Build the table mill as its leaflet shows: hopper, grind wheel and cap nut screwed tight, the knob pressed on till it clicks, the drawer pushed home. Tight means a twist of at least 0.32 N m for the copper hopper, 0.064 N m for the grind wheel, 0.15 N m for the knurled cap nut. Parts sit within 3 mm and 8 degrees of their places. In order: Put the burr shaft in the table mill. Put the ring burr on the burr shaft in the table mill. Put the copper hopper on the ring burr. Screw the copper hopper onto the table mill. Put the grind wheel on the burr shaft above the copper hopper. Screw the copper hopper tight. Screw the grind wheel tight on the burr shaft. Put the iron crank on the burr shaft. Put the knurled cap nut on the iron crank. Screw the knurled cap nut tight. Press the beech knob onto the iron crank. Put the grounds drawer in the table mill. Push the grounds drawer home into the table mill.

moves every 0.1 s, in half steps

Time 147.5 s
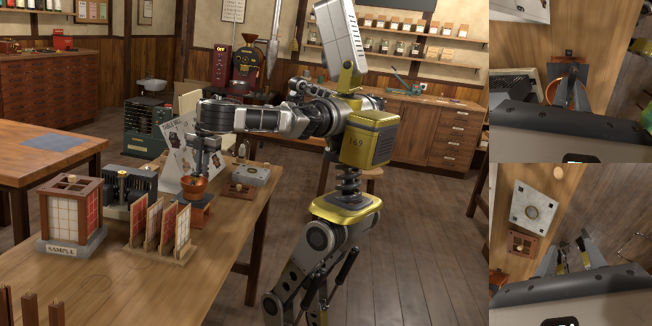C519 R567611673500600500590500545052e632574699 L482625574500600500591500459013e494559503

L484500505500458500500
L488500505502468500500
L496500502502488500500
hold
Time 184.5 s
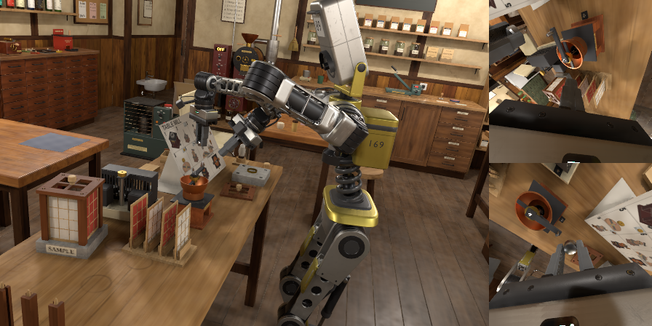C519 R477607588501600500440501580024e524562645 L497603561432573494554544428000e520533497

R475526397 L490522563459538539500e467512629
R499538400498496504500 L492542553455534539500e467542627
R510542409498494502500 L493556545453532539500
R511534431 L495562540450528537500
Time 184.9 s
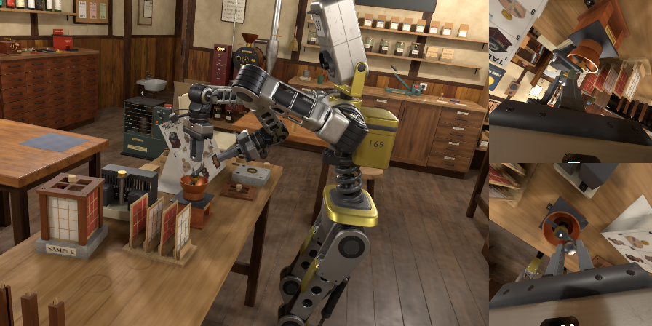C519 R477615568500600500437500578024e522564625 L495613572413548492522525406000e514539525

R509522455500498500500 L495562538450524537500
R504510478 L496552532458518531500
L500538524468512524500e508562564
L501520510483504513500e502542526
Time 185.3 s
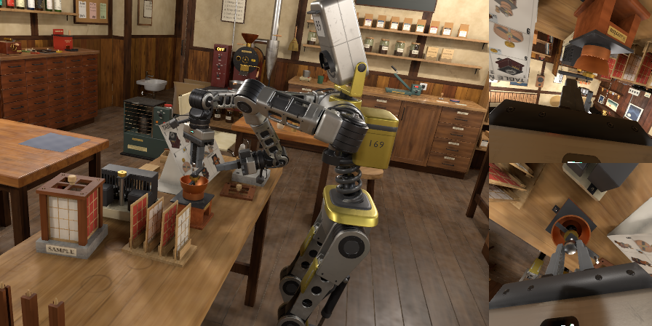C519 R478617563500600500437500577024e523566620 L494623578404526492508501400000e515552547

R500500500 L500508502e498516504
Le498500496
hold
R500502500 L496500500
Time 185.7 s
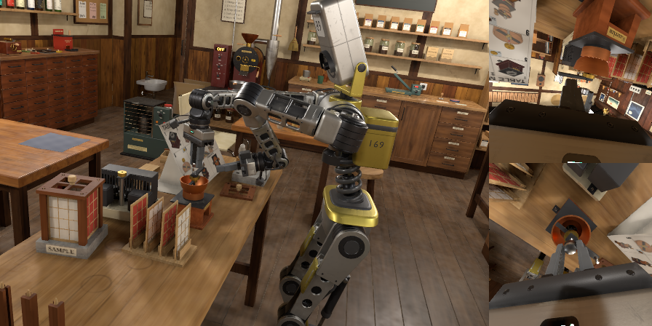C519 R478617563500600500437500577024e523566620 L494623578404526492508500400000e515555548

R498514502 L476506498
R498530504 L454512497
R498534504 L450512497
R500526500 L462510497
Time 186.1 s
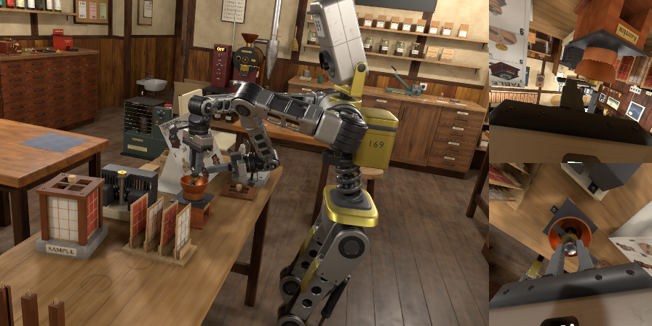C519 R477622564500600500437500577024e523568620 L485625578404526492509500400000e514554545

R500512500 L480504497
hold
hold
R500506500
R500506500500508500500
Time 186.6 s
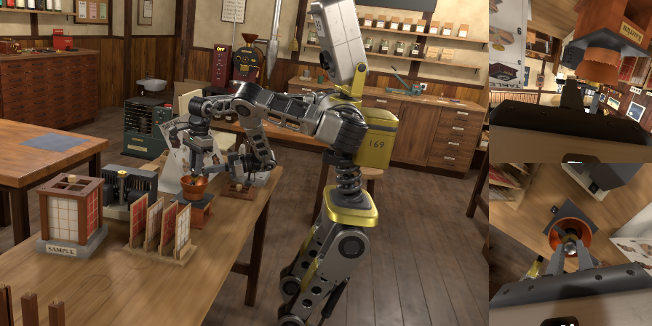C519 R477623564500600499437500577024e523569620 L484625578404526492508500400000e514554544

R500506500500548500500
R500506502500594500500
R500506502500616500500
R500506502500622500500
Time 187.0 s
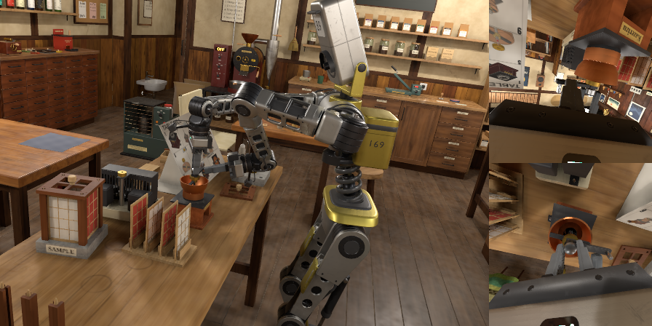C519 R478623564499600500487500599024e523569621 L484625578404526492508501400000e514554544

R498506502500622500500
R498504502500622500500
R500504502500622500500
R500504502500622500500
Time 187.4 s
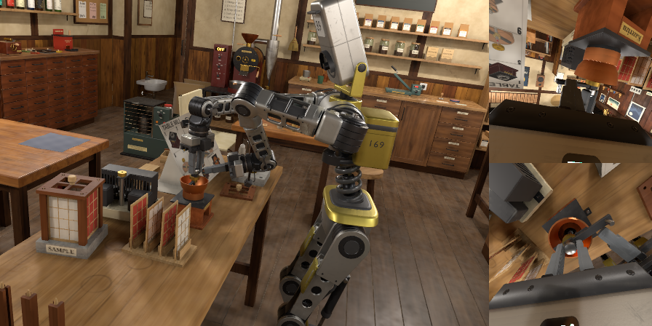C519 R477623564499600500560501580024e523570620 L484625578404526492508501400000e514554544

R500504502500622498500
R500504502500622498500e502514498
R500504502502622500500
R500504502502622500500
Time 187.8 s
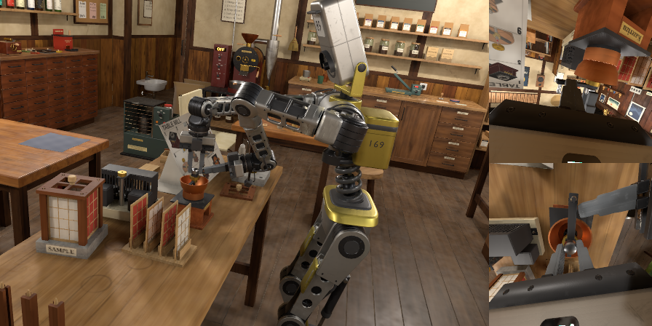C519 R477623564500600500600500503024e523571620 L484625578404526492508501400000e514554544

R500504502500622500500
R500504502500622500500
R500504502500622498500
R500504502500622498500
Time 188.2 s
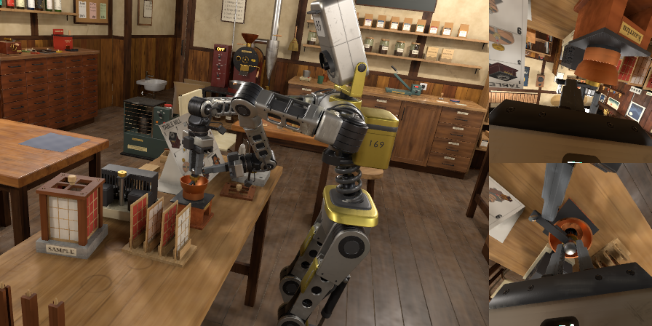C519 R477623564500600500557500418024e523572619 L484625578404526492508501400000e514554544

R502504502500622500500
R502504502502622500500
R502502502502622498500
R502502502500622498500
